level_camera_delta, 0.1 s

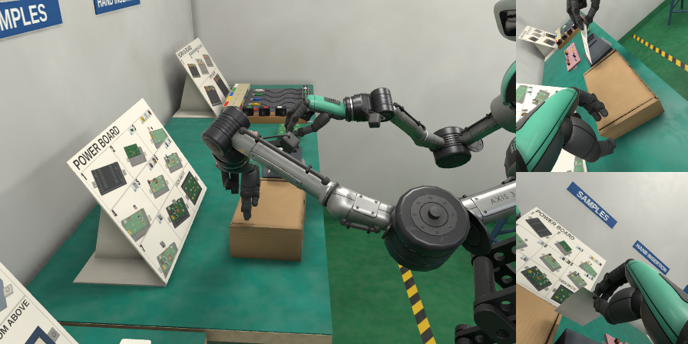R 73 371 1036, -71 70 6, -70 -71 5, 0, tips 15 41 123, 24 52 125, 6 52 125, -10 43 56, -22 41 51. L -29 434 782, 0 100 0, -11 0 -99, 36, tips 15 -21 124, 23 -72 125, 7 -73 125, -10 -40 66, -21 -39 60. Base. Camera 571, -1 42 91, 100 3 0

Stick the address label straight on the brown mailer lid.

R478501454501504501500t501512495i498493497m499493497r500500500l501500501 L501499500500500500501t500500499i500499500m500500500r499500500l500500500 B500500500
